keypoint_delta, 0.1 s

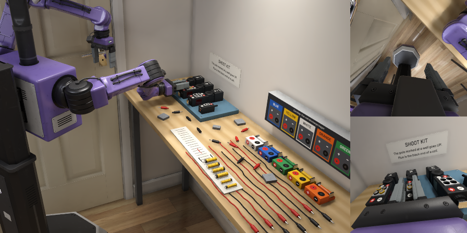R 59 735 1695, 90 0 43, 43 0 -90, 22. L -321 597 1614, 0 100 0, 81 0 -58, 94. Base. Camera 823, 1 48 88, 100 -1 0

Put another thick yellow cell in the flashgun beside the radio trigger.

R500498498 B500500500
